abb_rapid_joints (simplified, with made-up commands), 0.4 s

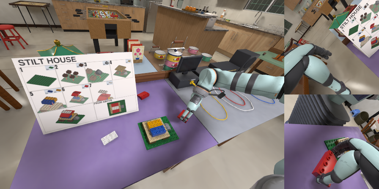R joints 90 101 -90 102 -69 93 43, 410 -380 838, 0 0 -100, -44 90 0, 58, tips 13 3 105, 17 73 105, 3 74 105. L joints -44 110 111 112 145 -121 82, 396 336 1154, 0 0 -100, -100 0 0, 81, tips 13 10 103, 18 -89 104, 3 -90 105. Torso joints 134. Base. Head -21 29. Camera 224 -33 1243, 65 -31 -69, -34 -93 10
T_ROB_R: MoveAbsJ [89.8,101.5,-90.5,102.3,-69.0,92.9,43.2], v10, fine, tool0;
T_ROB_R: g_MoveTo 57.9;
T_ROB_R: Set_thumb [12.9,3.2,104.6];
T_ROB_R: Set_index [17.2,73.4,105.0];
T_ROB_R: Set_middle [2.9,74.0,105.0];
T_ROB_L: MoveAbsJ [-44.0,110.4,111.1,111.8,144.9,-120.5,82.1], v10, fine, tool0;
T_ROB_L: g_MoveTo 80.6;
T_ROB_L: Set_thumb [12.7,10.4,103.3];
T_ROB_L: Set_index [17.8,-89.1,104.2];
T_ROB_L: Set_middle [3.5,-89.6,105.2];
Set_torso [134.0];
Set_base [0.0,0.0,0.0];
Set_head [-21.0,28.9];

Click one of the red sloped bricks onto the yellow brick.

T_ROB_R: MoveAbsJ [92.8,103.1,-84.9,113.7,-63.4,80.1,71.7], v200, fine, tool0;
T_ROB_R: g_MoveTo 43.5;
T_ROB_R: Set_thumb [14.4,29.8,101.9];
T_ROB_R: Set_index [17.3,56.4,103.7];
T_ROB_R: Set_middle [3.2,65.1,103.9];
T_ROB_L: MoveAbsJ [-44.0,110.5,111.1,111.8,144.8,-120.4,82.0], v10, fine, tool0;
Set_base [-0.1,0.0,0.0];
Set_head [-20.8,29.0];
